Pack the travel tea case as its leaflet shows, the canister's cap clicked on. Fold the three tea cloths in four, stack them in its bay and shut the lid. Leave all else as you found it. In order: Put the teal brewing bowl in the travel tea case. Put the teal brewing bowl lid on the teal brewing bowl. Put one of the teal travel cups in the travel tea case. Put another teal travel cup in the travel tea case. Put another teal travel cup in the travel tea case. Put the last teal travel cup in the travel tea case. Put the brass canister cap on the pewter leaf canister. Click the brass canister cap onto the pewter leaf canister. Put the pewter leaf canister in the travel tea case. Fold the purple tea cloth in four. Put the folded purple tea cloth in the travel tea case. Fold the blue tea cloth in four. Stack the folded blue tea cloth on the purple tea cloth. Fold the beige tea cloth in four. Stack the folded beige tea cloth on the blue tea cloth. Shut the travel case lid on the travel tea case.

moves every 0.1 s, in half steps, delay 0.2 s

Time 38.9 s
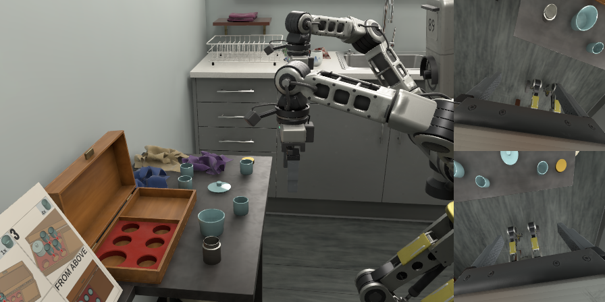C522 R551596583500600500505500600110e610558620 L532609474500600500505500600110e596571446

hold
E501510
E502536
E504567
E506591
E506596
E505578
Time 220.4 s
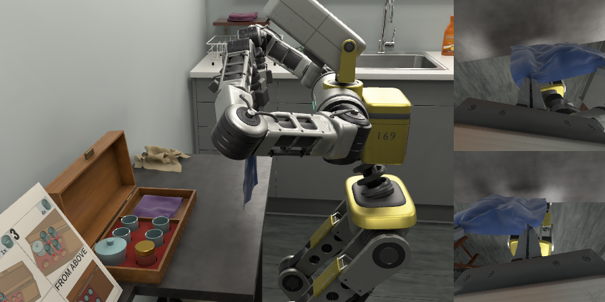C522 R524603566515597484496517599002e527562645 L518603527519598511546481587002e504574453

hold
hold
hold
hold
hold
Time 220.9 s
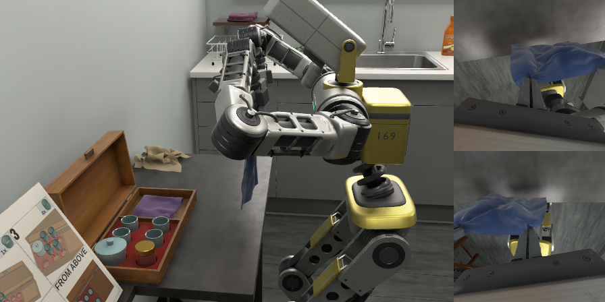C522 R524603566515597484496517599002e527562645 L518603527519598511546481587002e504574453

hold
hold
hold
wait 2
R506504499 L506504499
R512508498 L512510496
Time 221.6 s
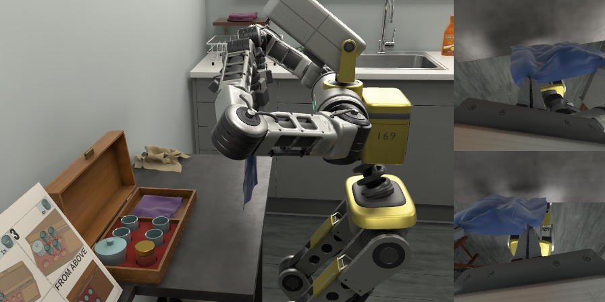C522 R524603566515597484496517599002e527562645 L518603527519598511546481587002e504574453

R518516499 L518518496
R522526499 L522524495
R514532500 L514530496
R500534502 L500534498
R482530504 L482532502
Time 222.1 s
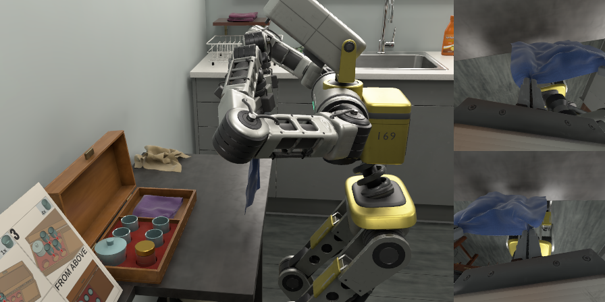C522 R528608565515598484496517599002e527563645 L522608526518598511546481587002e505575451

R470526504 L470526504
R464524505 L464522505e498510500
R462522505 L462522505
R462520505 L462520505
R462520505e496508499 L462520505
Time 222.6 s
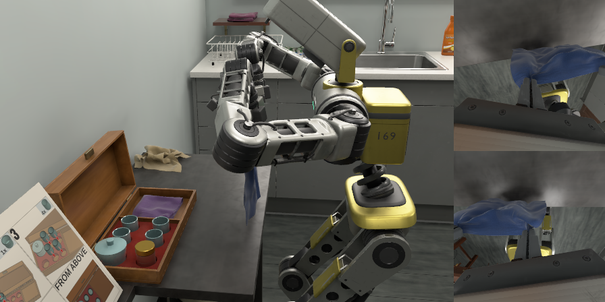C522 R522615566516597484496517598002e525568646 L516615526519598511546481587002e504580450

R462520505502502502500 L462520505500498502500
R462520505503506504500 L462522505499494504500
R462522505503508504500 L462522505499492508500
R462522505503510504500 L462522505499490510500
R462522505505510503500 L462522505499488510500
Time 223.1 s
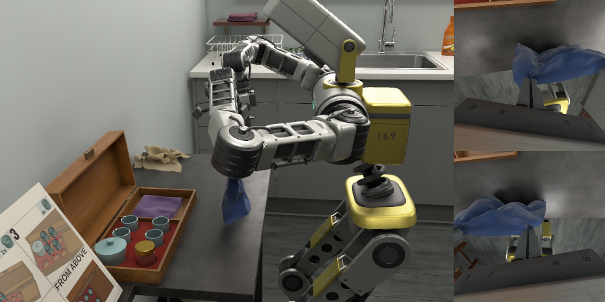C522 R510622568514598485500515599002e523571646 L504622528516598511543483589002e503584452

R462522505505510503500 L464522505497488508500
R464524505505510503500 L464522505497490508500
R465524507505512503500 L462524505499490510500
R462522505503512504500 L462524505499488510500
R462522505503510504500 L462522505499488508500
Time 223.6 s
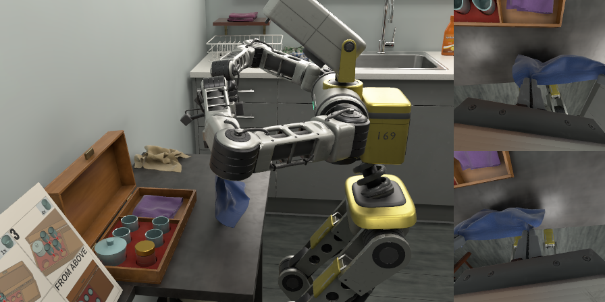C522 R501627569510599487508512599002e521573644 L495627529507599511536487593002e502585453

R462522505503510504500 L462522505499490504500
R462520505503510506500 L462522505498492502500
R462520505503510506500e495500493 L462520505498494500500
R462520505503512504500 L462520505500494500500
R460520506503512504500 L462520505500492500500e494500513
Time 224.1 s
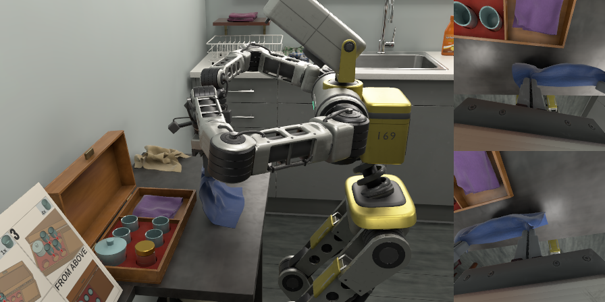C522 R490634571505599489518510598002e519576642 L484634531502600510527490596002e500588456

R462522505503510504500 L462520505498492500500
R462520505503510504500 L462518505498492500500
R464518505503510504500 L464518505500492500500
R472516504501508504500 L470516504500494500500
R480510505501506504500 L480512501
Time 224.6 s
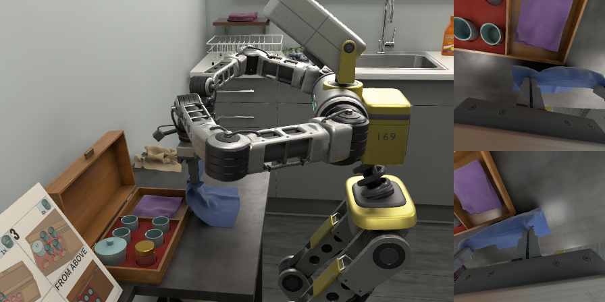C522 R480639572501600491527509596002e517578639 L475639532502600509521491597002e498589459

R490504503 L490506501
R498502500
hold
hold
hold
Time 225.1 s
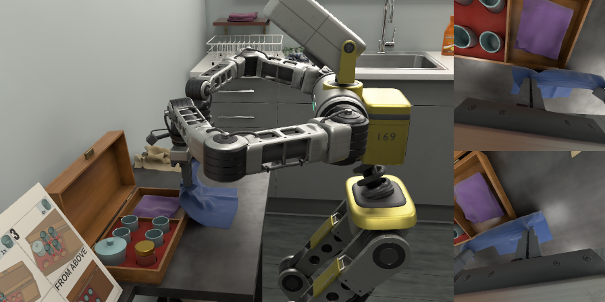C522 R477641573499600491530509595002e516579638 L471641533501600509519491598002e497591461

hold
R506500499 L506500499498498502500
R512502500 L510500499499496506500
R524504501502498500500 L518500499502496512500
R532506500504496499500 L524502499502496516500
R534508499504496499500 L528506498500494516500
R534510497 L528510498498494514500
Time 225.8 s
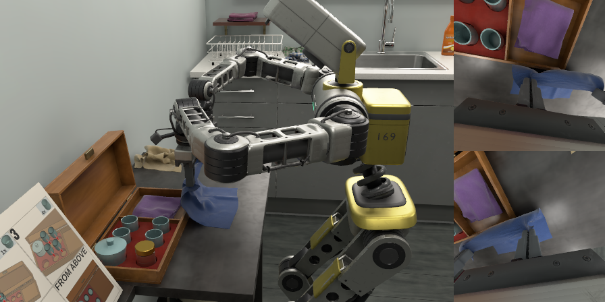C522 R480641573499600492530508595002e517579639 L473641533496600509518492598002e498590459

R532516498504498499500e500496500 L528514498498496512500
R530520498506500499500e497494494 L528518496498496512500
R528522496506500499500 L528522496495496511500
R528522496506500499500 L528524496495496511500
R528522498506500497500 L528522496495498511500
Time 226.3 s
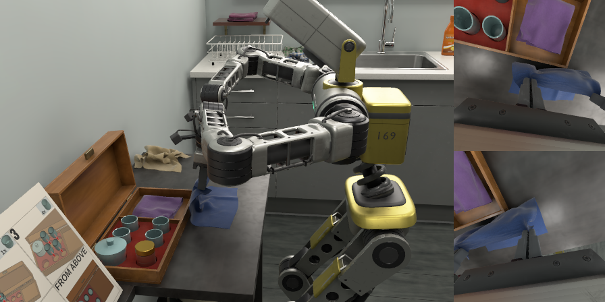C522 R489645572499600496528505596002e517578640 L481644532482598508514495599002e500591456

R528522496 L528522496495498511500
R528524496504500499500 L528524496497498508500
R526528498 L526526496499498508500
R526528498 L526528496501500506500
R524528497 L524528497501500506500
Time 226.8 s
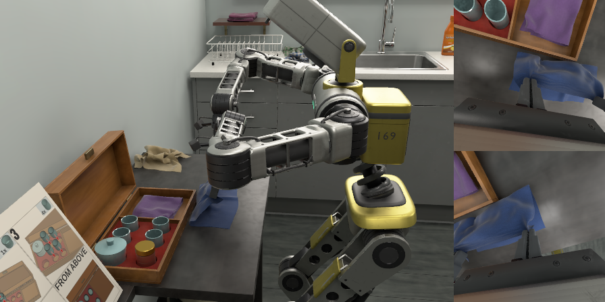C522 R496651571500600500527500596002e516580638 L488650531473596504512500599002e499593457

R522528497 L522530497499500506500
R522528497 L522530497
R518530499 L520532497500500502500
R514532498 L514530498
R510528499 L510526499500500502500e500512500
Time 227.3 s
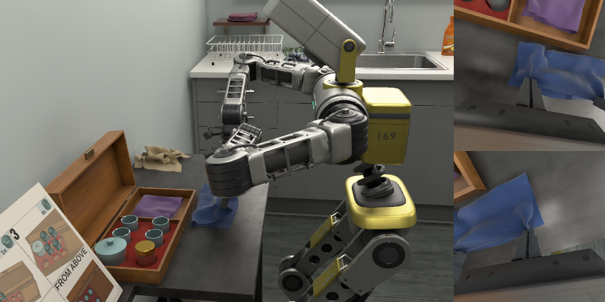C522 R503659570500600500527500596002e516584638 L495658530467594504512500599002e499599458

R506518499 L506518499e499504504
R504510501 L504510499
hold
hold
hold
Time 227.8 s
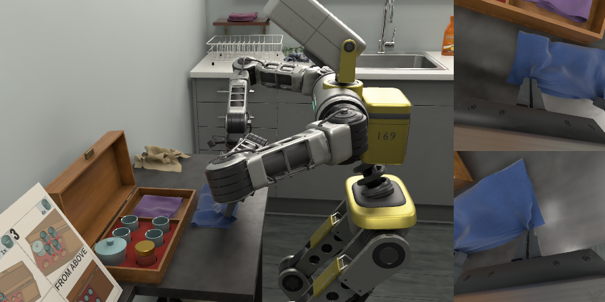C522 R505665570500600500527500596002e515587638 L497664530466594504512500599002e499602458

R498506500 L500508498
R498512500 L500514498
R500514500 L500514500
R502512500 L498510500
hold
R500504502500500500511 L500502498500500500511
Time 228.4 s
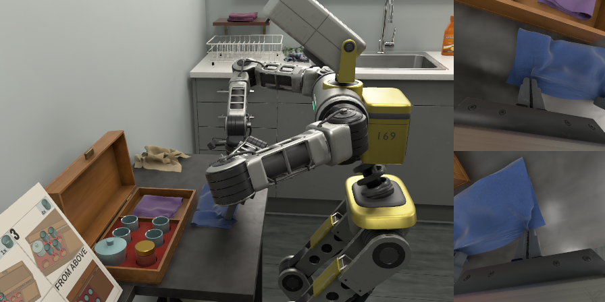C522 R505667570500600500527500596002e515588637 L497666530466594504512500599002e500603458

R501504506 L499502494
R503502508500500500506 L499502490500500500509
R503502510 L499502490
R503502508500500498505 L499502492500500500506
R503502508 L499502494
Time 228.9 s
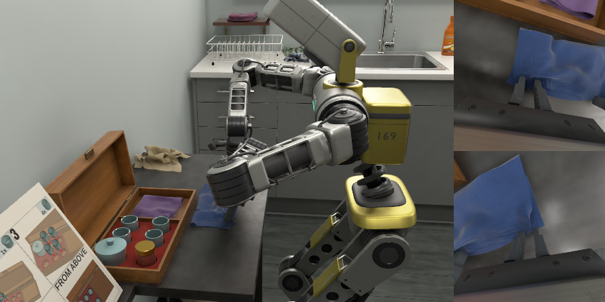C522 R505668571499600500527500596019e515589638 L497667529466594504512500599019e500603457

R501502506500500500506 L499502494500500500505
R501502508 L499502492
R503502506 L499502492
R503502504
L500500498
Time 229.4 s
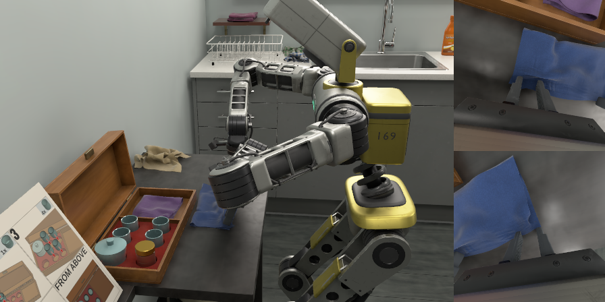C522 R506668573499600500527500596030e517589640 L497667527466594505512499599029e502603455

R500494502 L500492498
R500482502 L500482500
R500470500 L500472502
R500466500e502474500 L500466500
R500466500 L500466500
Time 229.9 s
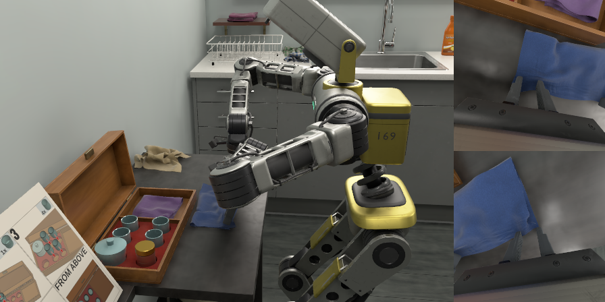C522 R506666573500600500527500596030e517588641 L497665527466594504512500599029e502602454

R500470500 L498468500
R500482500 L500482500
hold
hold
R500500500
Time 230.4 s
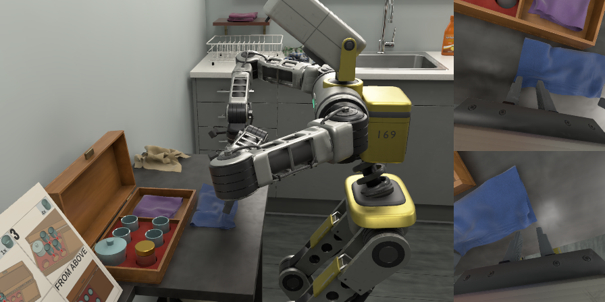C522 R506658573500600500527500596030e518583642 L497657527466594505512500599029e502597454

hold
R498498498 L499494492500504498500
R495496495500500500508 L496488484497510496500
R491492491500498500500 L494478469497518494500
R486490488500496500512 L492470455499524492500
R481492478500496500500 L491466447499528492500
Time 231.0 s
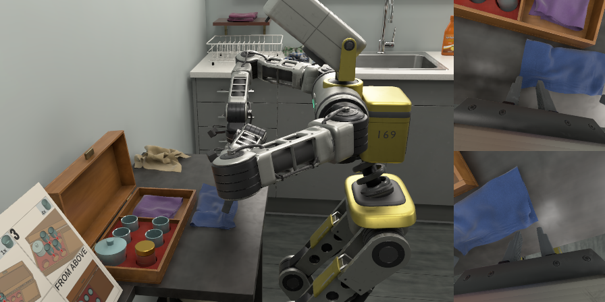C522 R505657572500600500527500596038e517582641 L496655523469595506519501598029e505595449

R475498467500494500504 L489466447497530492500
R468504458500492500500 L481470448497532494500
R465506452500490500505 L473474451499534496500
R465508450500488500500 L469478452500534498500
R465510450500490500500 L467478452500534500500
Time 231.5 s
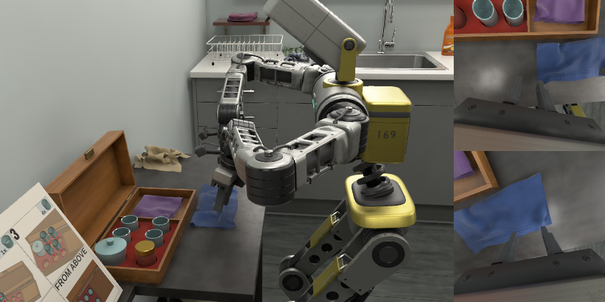C522 R498657564500600500521500598052e513583634 L492647510476596512543500590029e518590434

R470514458500492500500 L465480454498534500500
R477518467500494500500 L466480456498532500497
R485522476 L468480458500532500497
R491524481498500502503 L470482458500532500500
R494520487 L477486467500524502500
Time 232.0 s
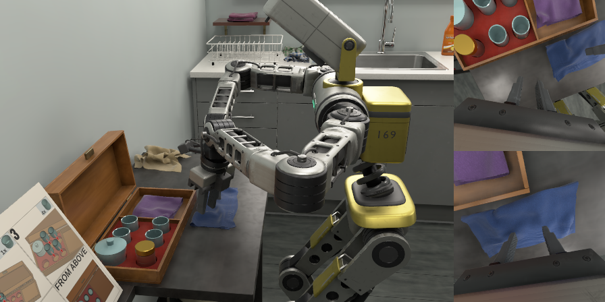C522 R490661553501600501514499599052e508587620 L483640497482597519571499570026e531589425

R495512493 L485492480500516502500
R499506496 L493496491
hold
R500500500
hold
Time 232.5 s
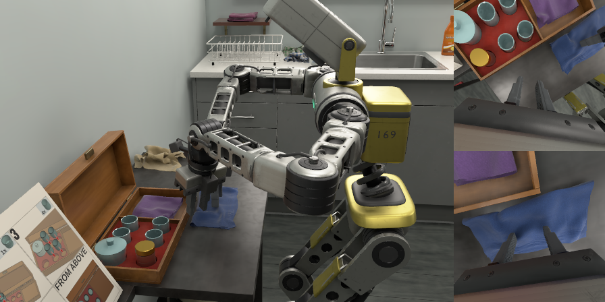C522 R490664550500600500514500599055e507589618 L479638491484596521580500560026e534589424

hold
R500504500500498500500
R500508500
R500512500500496500500
R498514498500494500500
R498512498
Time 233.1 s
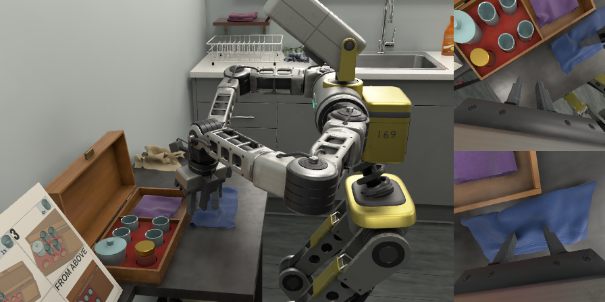C522 R490666550500600500512500599055e507590617 L479638491484596521580500561026e534589424

R500510500
R500508500500500500497
R500506500
hold
R500504500500500500497
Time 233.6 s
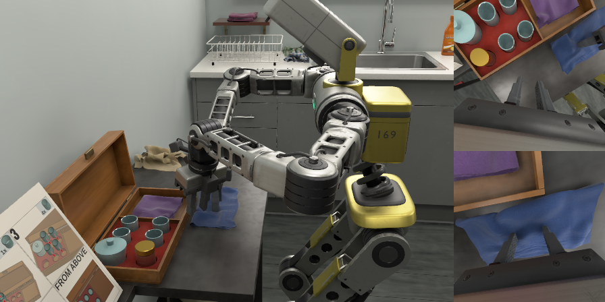C522 R489668550500600500510500599052e507591617 L479638492484596521580500561026e534589424

R500504500500500500497
R500504500500500500497
hold
hold
hold
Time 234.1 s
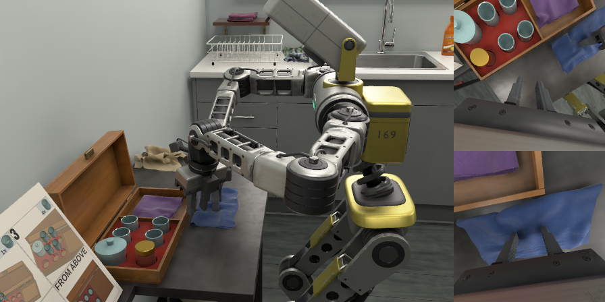C522 R489668550500600500510500599047e507591617 L479638491484596521580500561026e534589424

R500504500500500500497
hold
R500504500500500500495
hold
R500504500500500500494
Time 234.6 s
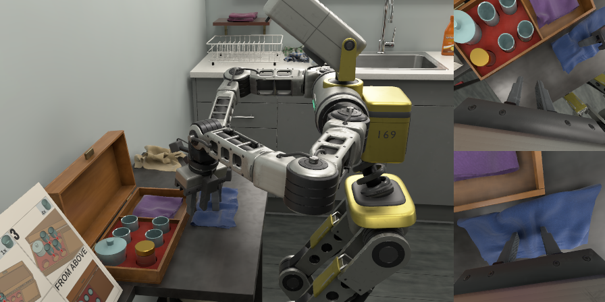C522 R489668550500600500511500599039e507591617 L479638491484596521580500561026e534589424

hold
R500504500500500498495
hold
hold
hold
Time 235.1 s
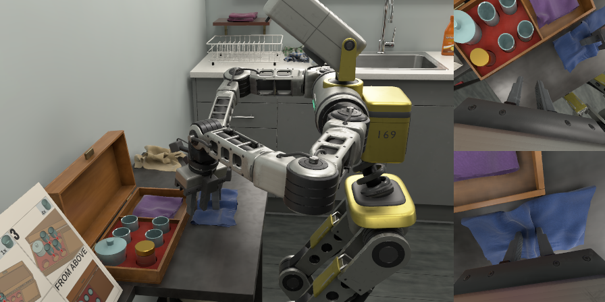C522 R489668550500600500511500599029e507591617 L479638491484596521580500561026e534589424

R500504500500500500495
hold
hold
hold
R502504500500500500495
hold
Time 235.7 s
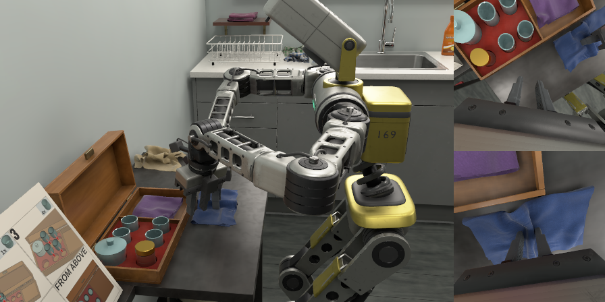C522 R489668550500600500511500599024e507591617 L479638491484596521579500561026e534589424

hold
hold
R500504500500498500494
hold
hold
hold
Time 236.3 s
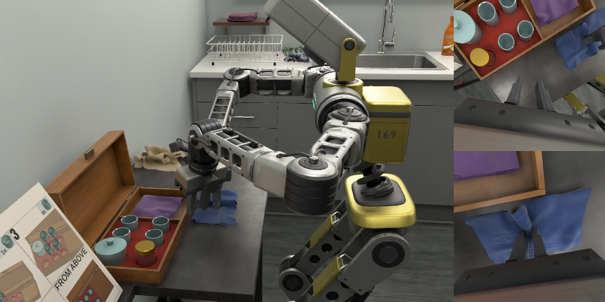C522 R489668550500600500510500599014e507591617 L479638491484596521579500561026e534589424

R500504502500500500495
hold
hold
hold
R502504500500500500497
hold
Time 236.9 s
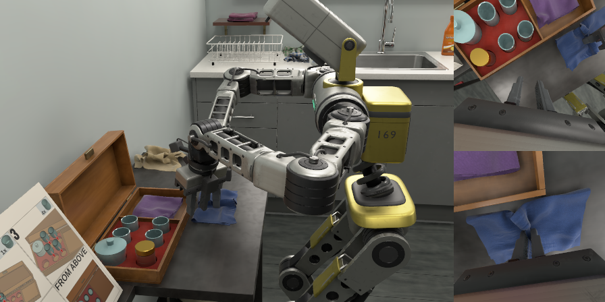C522 R489668550500600500510500600009e507591617 L479638491484596521579500561026e534589424

R500504500502500498503
hold
R502504500500500500495
hold
hold
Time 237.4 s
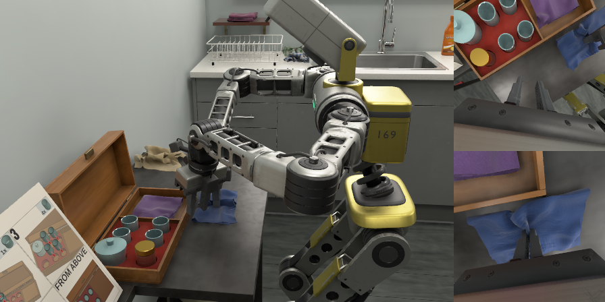C522 R489668550500600500510500600004e507591617 L479638491484596521580500561026e534589424

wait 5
R502500502
R502496502
R504486499
R506476499
R508470499
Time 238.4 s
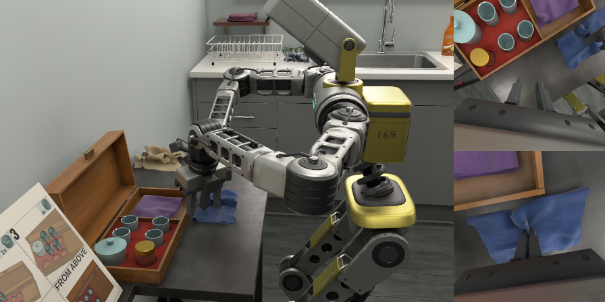C522 R490667550500600500510500600003e507591617 L479638491484596521580500561026e534589424

R508468499
R506468499
R506466499
R506466499
R504464499
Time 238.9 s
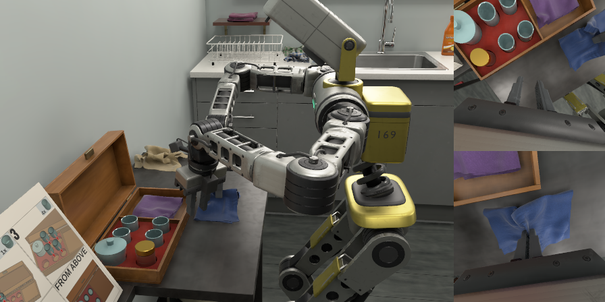C522 R491659550500600500510500599003e508587618 L479638491484596521580500561026e534589424

R502462500e504472501
R502462500
R502462500
R502462500
R502464500
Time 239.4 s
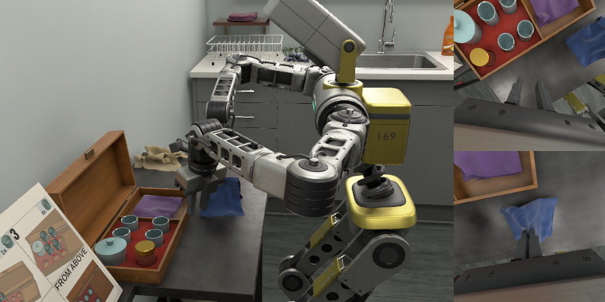C522 R492648550500600500510500600003e509579619 L479638491484596521579500561026e534590424

R500462500
R500460500
R502462500
R502464500
R502468500
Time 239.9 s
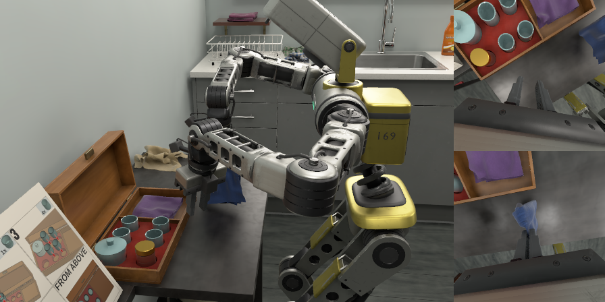C522 R493637550500600500510500600003e510574620 L479638492484596521580500561026e534589424

R500474500
R500484500
hold
hold
R500500500
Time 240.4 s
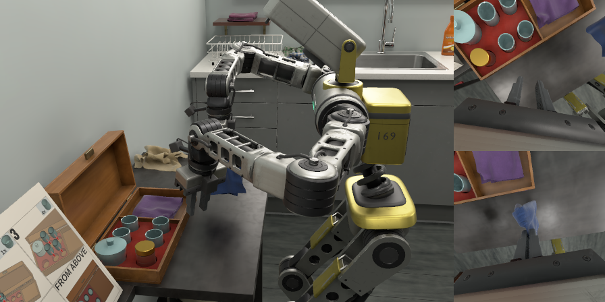C522 R493631550500600500510500599003e511572620 L479638492484596521580500561026e534589424

hold
hold
hold
hold
hold
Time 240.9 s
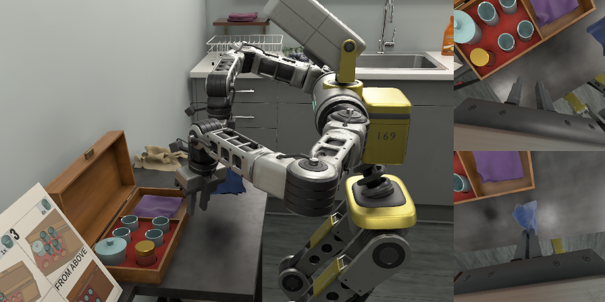C522 R493631550500600500510500600003e511572620 L479638491484596521580500561026e534589424

hold
hold
hold
hold
hold
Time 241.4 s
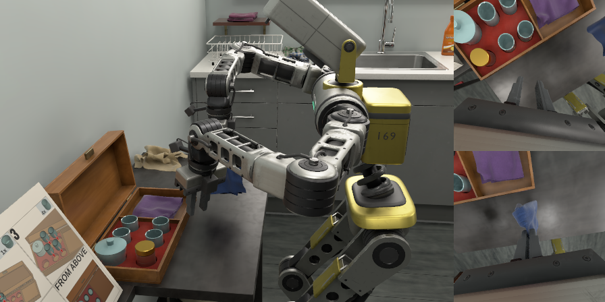C522 R493631550500600500510500600003e511572620 L479638491484596521580500561026e534589424

hold
hold
R494498497
R485496494500502500500
R472492490
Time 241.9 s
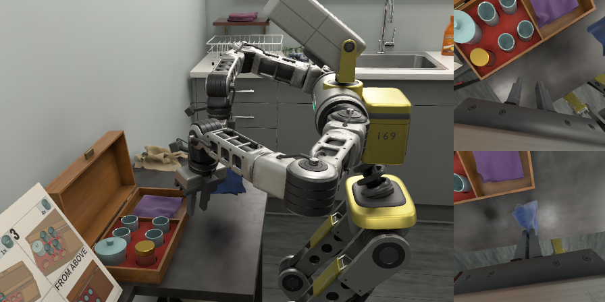C522 R493631550500600500510500600003e511572620 L479638491484596521580500561026e534589424

R460490485
R451490483498502500500
R449490481
R449492479494502503500
R448496477492500503500
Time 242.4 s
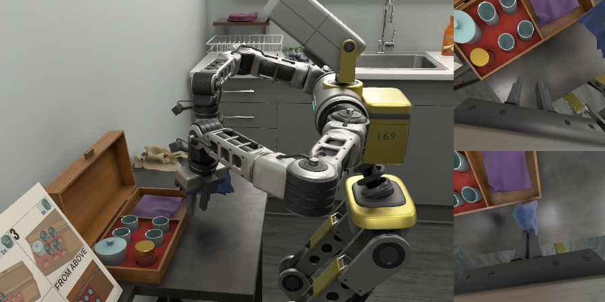C522 R482629546500600499512501599003e509573613 L479638491484596521579500561026e534589424

R446500477488500502500
R448500475486500502500
R448500475486500504500
R448500477488500504500
R448500477488500502500
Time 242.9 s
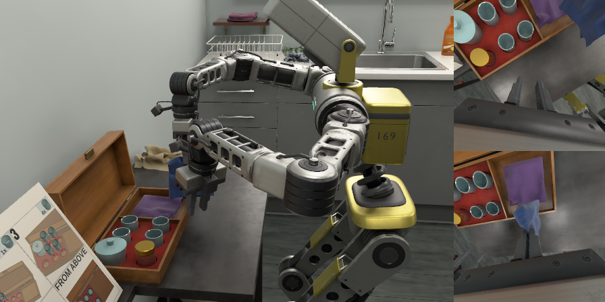C522 R469628540499600490512510599003e508576607 L479638492484596521579500561026e534589424

R448500475486500502500
R448500475486500504500
R448500475488500504500
R450502475488500502500
R456506472486500502500
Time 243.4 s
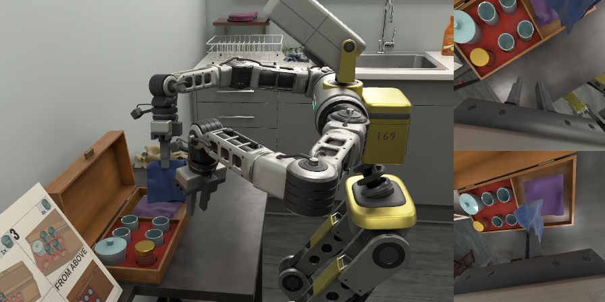C522 R455628533497598479511522597003e507580598 L479638492484596521579500561026e534589424

R464512473486502504500
R472518476488502504500
R483522482492500501500
R490524489494500501500
R495524495
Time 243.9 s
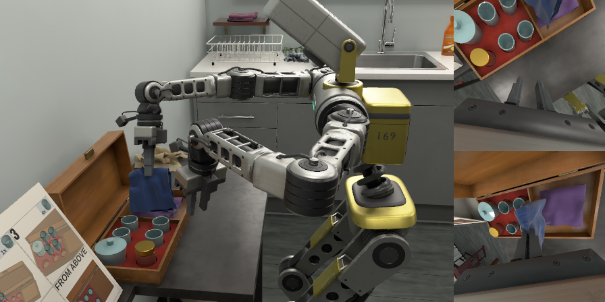C522 R445631526496595468511532594003e508585583 L479638492484596521579500561026e534589424

R498524498
R500518500
R500512500
hold
R500502500
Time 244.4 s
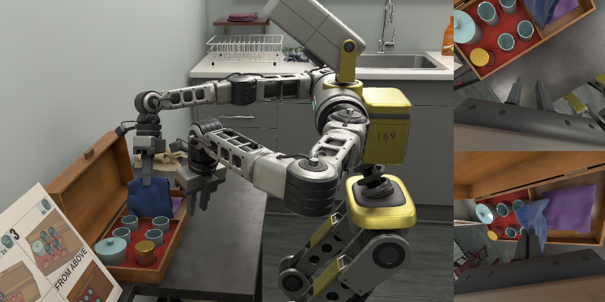C522 R444637525495594466511534593003e509588581 L479638492484596521580500561026e534589424

hold
hold
hold
hold
hold
R500504502
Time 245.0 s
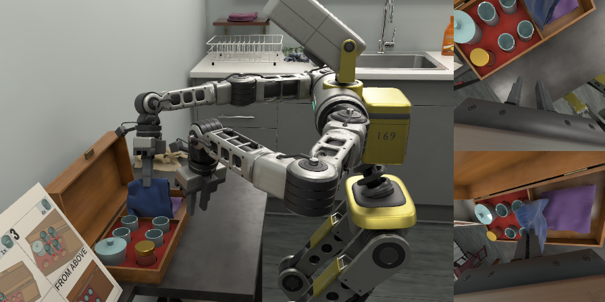C522 R444638525495594466511534593003e509589581 L479638491484596521579500561026e534589424

R501506506
R502510512
R502514516
R503516520498500500500
R503514522
R503514524498500500500
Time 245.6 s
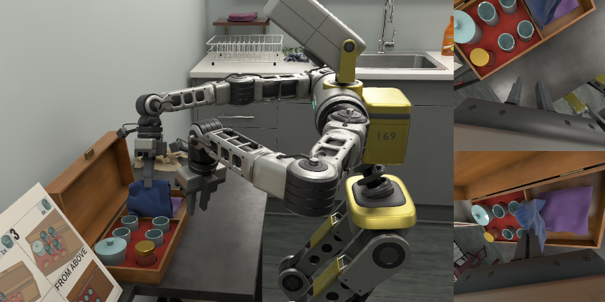C522 R445640528495594466511534593003e508590586 L479638491484596521580500561026e534589424

R503516524498500500500
R503516524
R503516524496500501500
R503518524
R503520524
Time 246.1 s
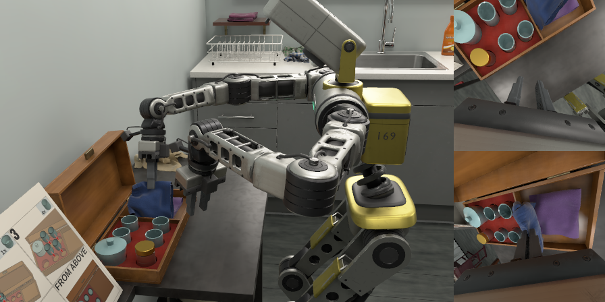C522 R446644534495593465511536593003e506593599 L479638491484596521580500561026e534589424

R503522524498500498500
R503520524496500499500
R503518524496500501500
R503520522
R503522522498500500500
